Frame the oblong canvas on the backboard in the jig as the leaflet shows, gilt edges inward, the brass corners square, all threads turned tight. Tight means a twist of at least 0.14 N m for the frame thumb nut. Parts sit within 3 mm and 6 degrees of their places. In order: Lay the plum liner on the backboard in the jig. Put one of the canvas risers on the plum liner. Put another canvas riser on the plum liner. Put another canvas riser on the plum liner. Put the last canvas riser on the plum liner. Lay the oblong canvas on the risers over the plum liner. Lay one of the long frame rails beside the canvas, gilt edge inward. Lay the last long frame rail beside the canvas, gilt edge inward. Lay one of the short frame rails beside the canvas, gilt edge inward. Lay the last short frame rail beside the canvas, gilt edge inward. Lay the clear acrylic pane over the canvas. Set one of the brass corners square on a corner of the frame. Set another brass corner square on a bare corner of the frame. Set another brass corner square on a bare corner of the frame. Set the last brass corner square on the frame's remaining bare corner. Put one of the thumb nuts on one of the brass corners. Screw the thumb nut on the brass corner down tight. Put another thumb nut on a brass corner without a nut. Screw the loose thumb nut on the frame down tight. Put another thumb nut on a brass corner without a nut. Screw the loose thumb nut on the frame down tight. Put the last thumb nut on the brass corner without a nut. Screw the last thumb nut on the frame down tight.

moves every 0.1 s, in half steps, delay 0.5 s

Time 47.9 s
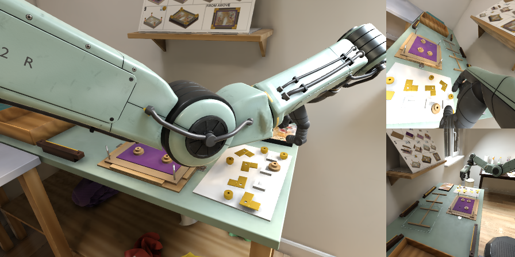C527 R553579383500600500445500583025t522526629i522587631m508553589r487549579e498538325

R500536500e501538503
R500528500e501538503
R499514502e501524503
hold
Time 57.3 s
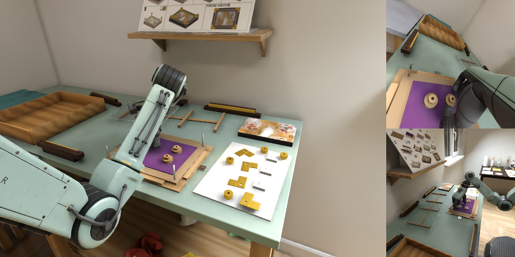C527 R461597416496600497445500583024t522526629i522587631m508552589r487548579e447585331

R550468512501516498500
R533478505501510498500
R514490503
hold
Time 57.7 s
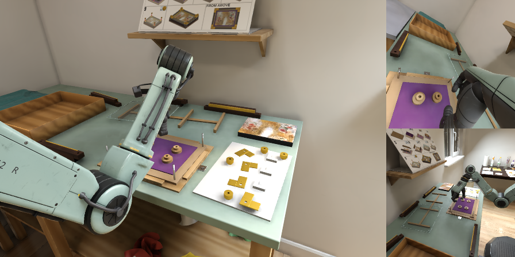C527 R470585418498600499453500588024t522526629i522587631m508552589r487548579e452581336

R500500500
hold
Ri500502500
Rt500492508i499513504m499503509r500500503
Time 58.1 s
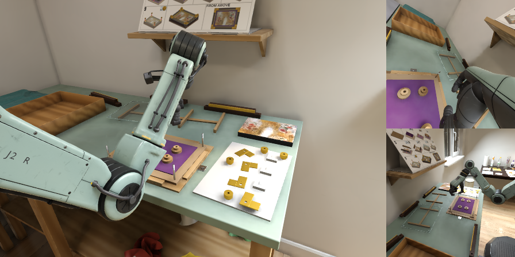C527 R480579420499600500462500593024t522526629i522587631m508552589r487548579e459576339

Rt500473516i500536506m498520531r499506524
Rt499452511i503555499m497563545r496541552
Rt495446493i506546494m498589528r495583546
Rt496459482i505530489m499580502r495593517
R500500500t498479484i503513493m500538490r502560494
Rt501493492m500515493
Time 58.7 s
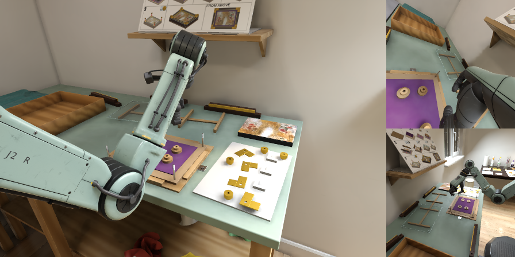C527 R480579420499600500462500593028t522524631i522591632m508552592r487548580e458576339

Rt501498497r502512493
R511500501500504500500t501502501i500498502m500502502r500502501
R541502507500512500500t500506505i500495506m500495506r500496505
R572506516500522500500t500509509i500491508m500491508r500490509
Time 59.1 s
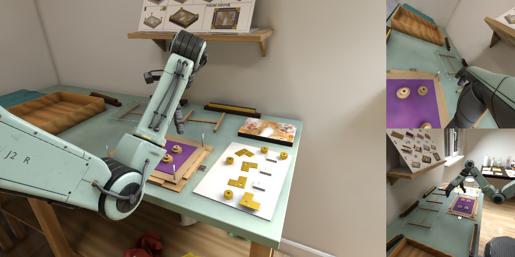C527 R480579420499600500462500593115t518460631i527652628m505648631r481638632e458576339

R595506521500528500500t500511509i500490509m500490509r500490508
R606506522501530498500t500510508i500494505m500493507r500495504
R607506523501532498500t500502502i500495504m500495504r500497503
R606506522501532498500i500495504m500496503
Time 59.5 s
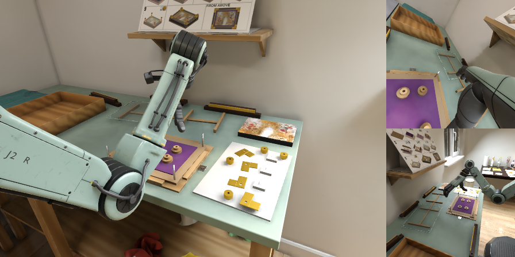C527 R482579420499600500465500594115t519458627i527654627m505654628r484652627e460576339

R607506523501532498500t500499499m500497502
R607506523502532496500t500501500
R607506523502532496500t500503501
R607506523502532496500t500501500i500499500m500499500
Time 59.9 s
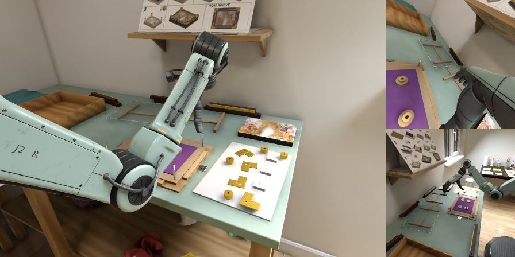C527 R500580424499600499482500598115t519469637i527644637m505644638r484642635e466572341

R607506523502532496500i500500499
R606508522502532496500t500501501m500501500
R597512520502530496500t500502501i500501500m500501500
R587516519502526496500
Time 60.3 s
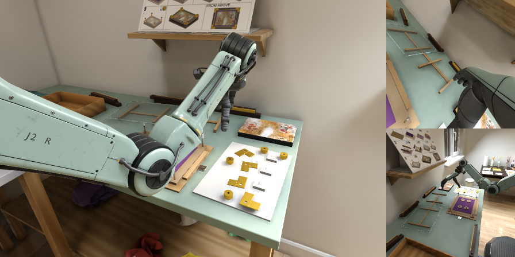C527 R524582428498600499507501600115t520470637i527639640m505640641r484641637e475564343

R566526515502520496500
R542538510502514496500
R520530505
hold
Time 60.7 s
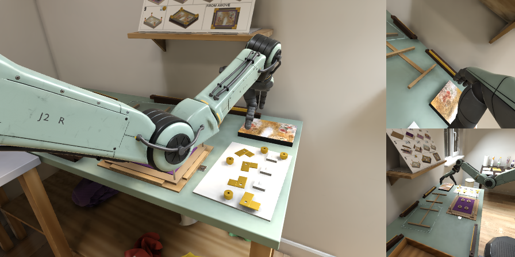C527 R551584433498600499533502594115t520472639i527639640m505640641r484641637e487549348

hold
R498500499
hold
hold
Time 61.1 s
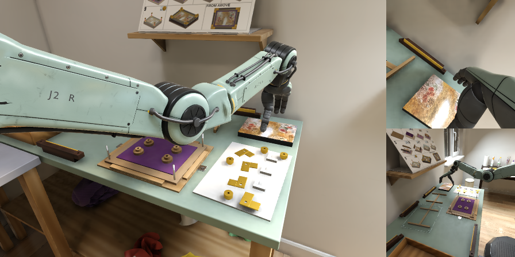C527 R563591436498600499545502589115t520473639i527639640m505640641r484641637e491542350

hold
R499518502
R497534501
R497534501
